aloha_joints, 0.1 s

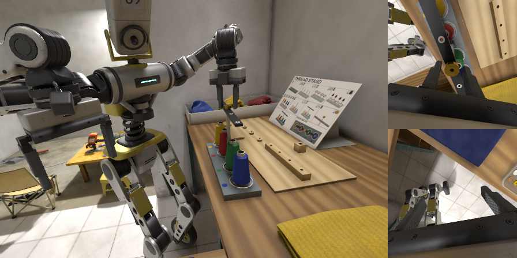R joints 146 84 -127 125 -75 102 -139, 310 -347 1037, 0 0 -100, 0 -100 0, 110. L joints 125 34 -109 111 -63 82 167, 382 112 1050, 0 0 -100, 99 13 0, 42. Torso joints 397. Base. Camera 681 -445 1208, -60 72 -35, 79 61 -9
[2.174, 0.600, -1.910, 1.933, -1.102, 1.429, 2.917, 0.38, 2.543, 1.471, -2.220, 2.189, -1.313, 1.781, -2.427, 1.00, 0.397, 0.000, 0.000, 0.000]

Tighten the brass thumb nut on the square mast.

[2.174, 0.600, -1.911, 1.932, -1.101, 1.429, 2.926, 0.38, 2.543, 1.470, -2.219, 2.189, -1.313, 1.781, -2.427, 1.00, 0.397, 0.000, 0.000, 0.000]
